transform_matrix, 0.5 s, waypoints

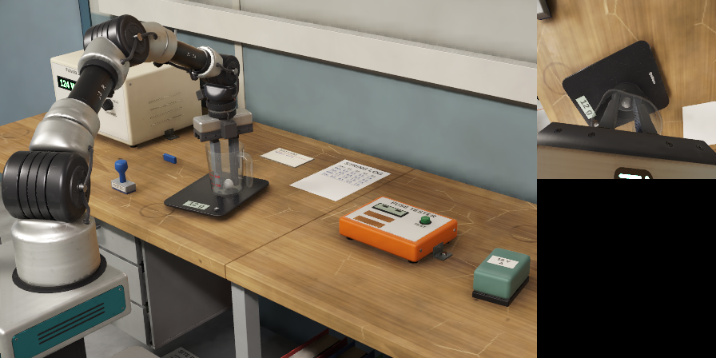R 622 239 921, 0 0 -100, 94 -34 0, 29. Camera -663 -1209 1747, 64 66 -39, 70 -71 -4
matrix: 0.341 0.940 0.002 0.622 0.940 -0.341 0.000 0.239 0.001 0.001 -1.000 0.921; gripper: 0.029

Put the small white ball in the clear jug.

matrix: 0.341 0.940 0.002 0.622 0.940 -0.341 0.000 0.239 0.001 0.002 -1.000 0.989
